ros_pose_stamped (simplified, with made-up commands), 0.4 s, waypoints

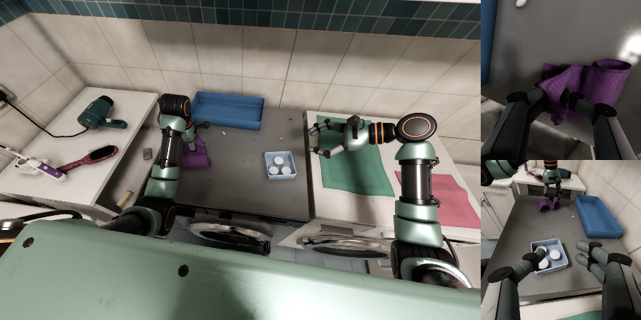R 518 -172 1034, 17 83 -53, 98 -8 19, 46, tips 0 -32 145, 12 30 147, -12 30 147. L 539 266 897, 15 2 -99, -93 -34 -15, 0, tips 0 8 142, 12 -9 145, -12 -10 145. Base. Head 9 57. Camera 124 10 1482, 53 8 -84, 15 -99 0
right_pose: {position: {x: 0.5179, y: -0.1721, z: 1.0335}, orientation: {x: -0.610, y: -0.628, z: -0.407, w: 0.261}}
right_gripper: {position: 0.0457}
right_thumb: {thumb_x: 0.0000, thumb_y: -0.0323, thumb_z: 0.1452}
right_index: {index_x: 0.0115, index_y: 0.0305, index_z: 0.1466}
right_middle: {middle_x: -0.0115, middle_y: 0.0305, middle_z: 0.1466}
left_pose: {position: {x: 0.5393, y: 0.2658, z: 0.8972}, orientation: {x: -0.817, y: 0.572, z: -0.055, w: 0.053}}
left_gripper: {position: 0.0003}
left_thumb: {thumb_x: 0.0000, thumb_y: 0.0077, thumb_z: 0.1422}
left_index: {index_x: 0.0115, index_y: -0.0095, index_z: 0.1447}
left_middle: {middle_x: -0.0115, middle_y: -0.0099, middle_z: 0.1449}
base: {forward: 0.0000, left: 0.0000, turn_left: 0.000}
head: {pan: 0.149, tilt: 1.001}

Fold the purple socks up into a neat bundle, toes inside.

right_pose: {position: {x: 0.5168, y: -0.1713, z: 1.0342}, orientation: {x: -0.610, y: -0.628, z: -0.408, w: 0.261}}
right_gripper: {position: 0.0461}
right_thumb: {thumb_x: 0.0000, thumb_y: -0.0319, thumb_z: 0.1447}
right_index: {index_x: 0.0115, index_y: 0.0314, index_z: 0.1469}
right_middle: {middle_x: -0.0115, middle_y: 0.0314, middle_z: 0.1469}
left_pose: {position: {x: 0.5130, y: 0.2650, z: 0.9348}, orientation: {x: -0.791, y: 0.590, z: -0.150, w: 0.066}}
left_gripper: {position: 0.0000}
left_thumb: {thumb_x: 0.0000, thumb_y: -0.0118, thumb_z: 0.1312}
left_index: {index_x: 0.0115, index_y: 0.0073, index_z: 0.1367}
left_middle: {middle_x: -0.0115, middle_y: 0.0072, middle_z: 0.1368}
base: {forward: -0.0002, left: 0.0001, turn_left: 0.000}
head: {pan: 0.147, tilt: 1.000}
